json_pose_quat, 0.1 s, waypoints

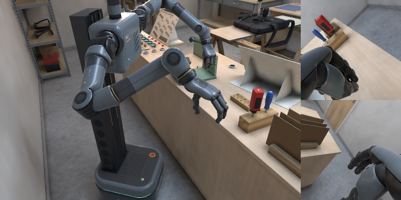R 558 -422 338, 12 -3 -99, 96 -26 13, 67, tips 17 5 124, 27 88 125, 6 88 124, -16 89 121. L 490 320 171, 0 0 -100, -54 84 0, 0, tips 17 -39 123, 24 -53 125, 6 -51 124, -13 -42 57. Base. Camera 583 -1092 814, -28 80 -54, 95 29 -6
{"right": {"position": [0.558, -0.422, 0.338], "rotation": [0.049, 0.794, 0.604, 0.039], "gripper": 0.067, "thumb": [0.017, 0.005, 0.124], "index": [0.027, 0.088, 0.125], "middle": [0.006, 0.088, 0.124], "ring": [-0.016, 0.089, 0.121]}, "left": {"position": [0.490, 0.320, 0.171], "rotation": [0.001, 0.281, -0.960, 0.001], "gripper": 0.000, "thumb": [0.017, -0.039, 0.123], "index": [0.024, -0.053, 0.125], "middle": [0.006, -0.051, 0.124], "ring": [-0.013, -0.042, 0.057]}, "base": [0.000, 0.000, 0.000]}

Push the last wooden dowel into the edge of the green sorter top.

{"right": {"position": [0.559, -0.422, 0.337]}, "left": {"position": [0.491, 0.321, 0.172], "gripper": 0.001, "thumb": [0.018, -0.045, 0.122], "index": [0.024, -0.049, 0.123], "middle": [0.006, -0.049, 0.123], "ring": [-0.013, -0.041, 0.058]}, "base": [0.000, 0.000, 0.007]}
